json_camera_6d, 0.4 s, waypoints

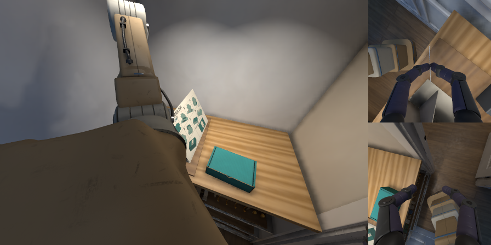R 390 288 235, 41 61 68, -11 77 -62, 54, tips 0 -36 146, 0 34 146. L -267 69 674, -17 83 53, -32 -55 77, 0, tips 0 8 145, 0 -6 145. Base. Head 72 41. Camera 689, 0 -75 -66
{"right": {"position": [0.390, 0.288, 0.235], "rotation": [0.904, -0.181, -0.387, -0.112, 0.774, -0.623], "gripper": 0.054, "thumb": [0.000, -0.036, 0.146], "index": [0.000, 0.034, 0.146]}, "left": {"position": [-0.267, 0.069, 0.674], "rotation": [-0.931, 0.038, -0.362, -0.322, -0.552, 0.769], "gripper": 0.000, "thumb": [0.000, 0.008, 0.145], "index": [0.000, -0.006, 0.145]}, "base": [0.000, 0.000, 0.000], "head": [1.248, 0.719]}

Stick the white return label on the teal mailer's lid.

{"right": {"position": [0.392, 0.289, 0.235], "rotation": [0.904, -0.181, -0.388, -0.112, 0.775, -0.622], "gripper": 0.054, "thumb": [0.000, -0.036, 0.146], "index": [0.000, 0.035, 0.147]}, "left": {"position": [-0.265, 0.069, 0.673], "rotation": [-0.931, 0.038, -0.363, -0.322, -0.553, 0.769], "gripper": 0.000, "thumb": [0.000, 0.005, 0.143], "index": [0.000, -0.002, 0.144]}, "base": [0.005, -0.005, 0.106], "head": [1.248, 0.719]}
